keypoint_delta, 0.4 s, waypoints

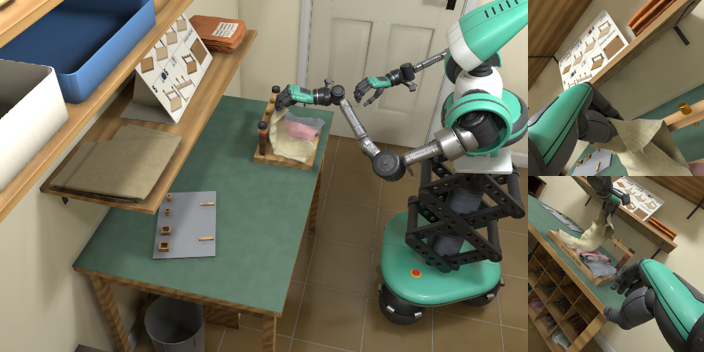R 420 1192 1771, -55 81 -17, -78 -58 -23, 29, tips 15 25 124, 21 69 125, 4 69 125, -12 69 121, -27 71 110. L 60 1067 1560, -71 70 4, 70 71 -5, 0, tips 13 -37 125, 17 -50 125, 4 -49 127, -12 -47 121, -27 -49 109. Base. Camera 1286, 0 67 74, 100 0 0

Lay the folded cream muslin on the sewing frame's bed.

R500500500497497499504503501t500499500i500500500m500500500r500500500l500500500 L537582479490475562493473559t505475490i502514495m501507496r500500500l500499500 B500500500
